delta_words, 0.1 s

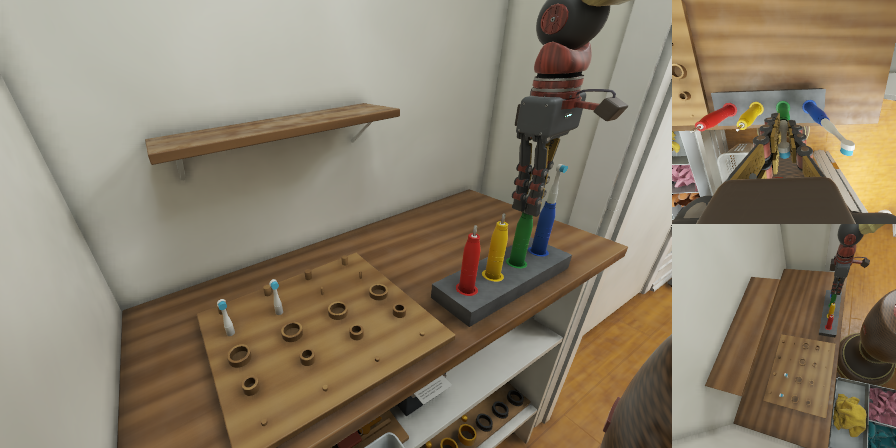R 330 261 530, 1 100 0, 86 -1 50, 11. Base. Camera 432, -3 47 88, 100 7 0

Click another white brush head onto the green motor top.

R down 1 tipaway 0 open 20 B500500500
